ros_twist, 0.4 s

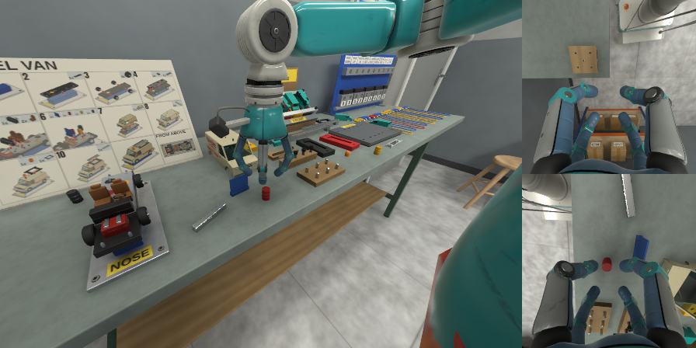R 370 -257 73, 1 0 -100, 73 -68 1, 43, tips 0 -28 123, 28 0 123, 0 28 123, -28 0 123. L 353 279 239, 0 0 -100, -78 -62 0, 44, tips 0 29 123, 29 0 123, 0 -28 123, -29 0 123. Base. Head -41 32. Camera 144 -58 252, 64 -55 -53, -65 -76 0

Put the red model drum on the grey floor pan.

right_twist: {linear: {x: -0.005, y: -0.013, z: -0.029}, angular: {x: 0.00, y: 0.00, z: 0.00}}
right_gripper: {position: 0.043}
right_thumb: {thumb_x: 0.000, thumb_y: 0.000, thumb_z: 0.000}
right_index: {index_x: 0.000, index_y: 0.000, index_z: 0.000}
right_middle: {middle_x: 0.000, middle_y: 0.000, middle_z: 0.000}
right_ring: {ring_x: 0.000, ring_y: 0.000, ring_z: 0.000}
left_twist: {linear: {x: 0.000, y: 0.000, z: 0.000}, angular: {x: 0.00, y: 0.00, z: 0.00}}
left_gripper: {position: 0.044}
left_thumb: {thumb_x: 0.000, thumb_y: 0.000, thumb_z: 0.000}
left_index: {index_x: 0.000, index_y: 0.000, index_z: 0.000}
left_middle: {middle_x: 0.000, middle_y: 0.000, middle_z: 0.000}
left_ring: {ring_x: 0.000, ring_y: 0.000, ring_z: 0.000}
cmd_vel: {linear: {x: 0.000, y: 0.000}, angular: {z: 0.000}}
head: {pan: 0.00, tilt: 0.00}
